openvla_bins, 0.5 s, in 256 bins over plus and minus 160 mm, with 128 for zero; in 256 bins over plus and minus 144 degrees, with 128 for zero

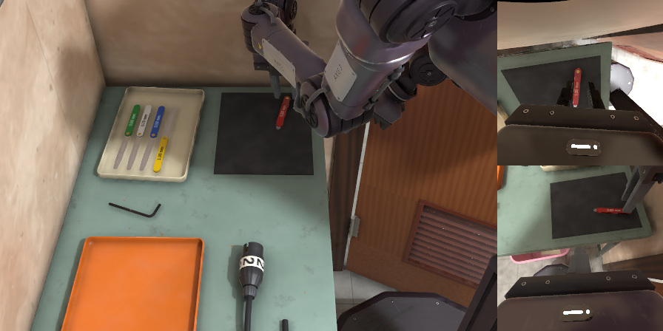R 193 -80 1198, -61 50 62, 8 -73 68, 0. L 82 -160 1307, 14 69 71, 96 8 -27, 28. Base. Camera 895, -3 -68 -73

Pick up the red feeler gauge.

128 128 128 128 128 128 1 128 142 142 128 128 128 66 128 128 128
